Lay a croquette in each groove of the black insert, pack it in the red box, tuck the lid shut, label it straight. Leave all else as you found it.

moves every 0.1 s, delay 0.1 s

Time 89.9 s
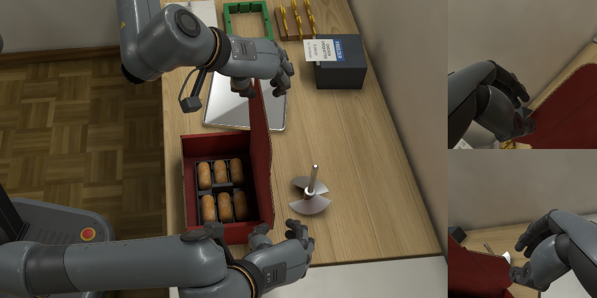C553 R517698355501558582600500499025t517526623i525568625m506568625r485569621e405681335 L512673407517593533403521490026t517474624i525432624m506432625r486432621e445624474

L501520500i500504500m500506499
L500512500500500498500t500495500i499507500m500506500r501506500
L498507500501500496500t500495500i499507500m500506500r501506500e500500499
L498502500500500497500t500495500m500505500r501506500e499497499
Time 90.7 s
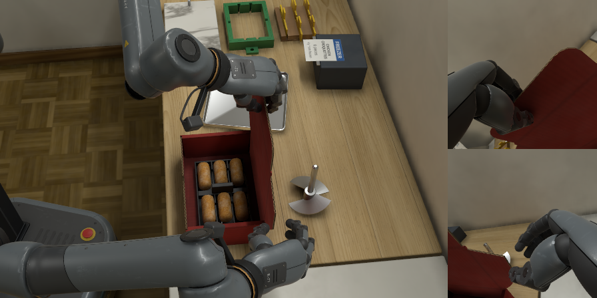C553 R517698355501558582600500499025t517526623i525568625m506568625r485569621e405681335 L512681407519593533403524490002t517465624i524446626m506447625r487445622e446627474

Lt501485494i500506496m500501497r500503499
L499500501501499498500t502479492i499508495m500503497r500504498
L495500500501499488500
L489500499502500477500i499509496m500506497r500505498
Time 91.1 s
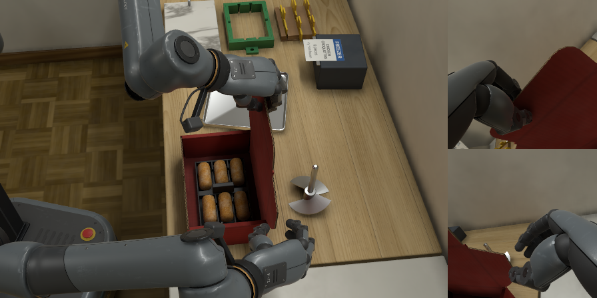C553 R517698355501558582600500499025t517526623i525568625m506568625r485569621e405681335 L512682407522592534404527490000t517462623i524448624m506446624r487444622e446628474

L486502499503500471500
L485505498503499469500
L485508498503499469500e499510479
L486510499503499470500e498512476
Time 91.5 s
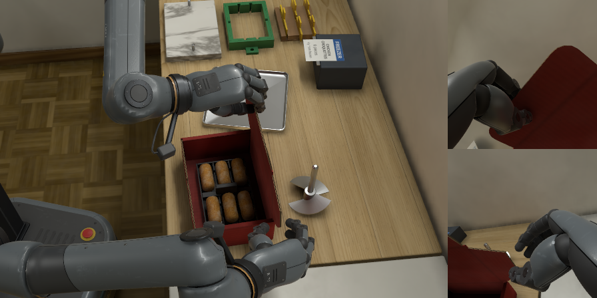C553 R517698356501558582600500499025t517526623i525568625m506568625r485569621e405681335 L507683406562569537428569493000t516462623i524447624m506446624r487443622e446629470

L488514499503499472500e498519474
L490517499503499475500e496521472
L491520499502499479500t504483493r501508497e487508463
L493521500502499485500t503488496i499507497m500505498r500506497e479497456
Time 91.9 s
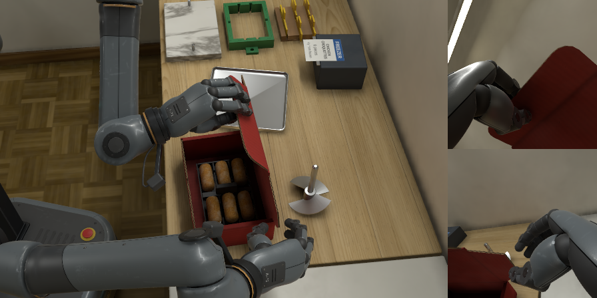C553 R516698356501558582600500499025t517526623i525568625m506568625r485569621e405681335 L501686405583539539459591496000t516460622i524446624m506445624r487443622e443634457

L495520500501499492500t501497499i500503499m500502499r500502499e483499468
L496519500t499502500i500501499m500499500r500498501e491505482
L498520501t499503500i500500499r500496501e496509490
L500520502t499503500i500500499m500498500r500495501e498509494
